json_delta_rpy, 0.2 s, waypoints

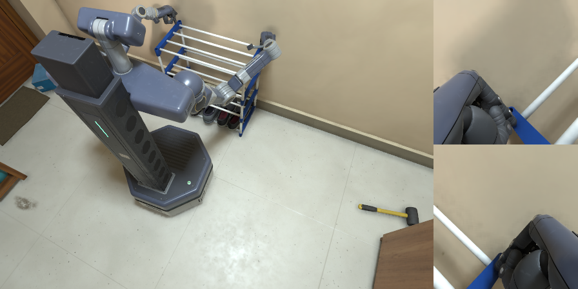R 688 -346 614, 40 22 -89, 86 25 45, 0, tips 21 43 81, 19 39 121, 6 43 75, -10 40 66, -23 38 60. L 737 201 615, 35 -29 -89, -79 42 -44, 0, tips 20 -42 81, 19 -39 121, 6 -44 74, -10 -40 66, -22 -39 60. Base. Camera -450 -564 1586, 43 21 -88, 35 -93 -5

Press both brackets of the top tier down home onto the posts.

{"right": {"position": {"x": -0.4, "y": -0.7, "z": 2.8}, "rotation": {"roll": -0.1, "pitch": -0.1, "yaw": 0.0}, "thumb": {"thumb_x": 0.8, "thumb_y": 1.7, "thumb_z": 0.3}, "index": {"index_x": -1.0, "index_y": 4.0, "index_z": 2.0}, "middle": {"middle_x": 0.0, "middle_y": 0.0, "middle_z": -0.1}, "ring": {"ring_x": 0.0, "ring_y": 0.0, "ring_z": -0.1}, "little": {"little_x": 0.1, "little_y": -0.1, "little_z": 0.5}}, "left": {"position": {"x": -0.3, "y": -0.7, "z": 3.1}, "thumb": {"thumb_x": 0.2, "thumb_y": -2.1, "thumb_z": -0.2}, "index": {"index_x": -1.0, "index_y": -2.0, "index_z": 1.0}, "middle": {"middle_x": 0.3, "middle_y": 0.5, "middle_z": -0.4}, "ring": {"ring_x": 0.1, "ring_y": 0.1, "ring_z": 0.3}, "little": {"little_x": 0.0, "little_y": 0.9, "little_z": 0.7}}}
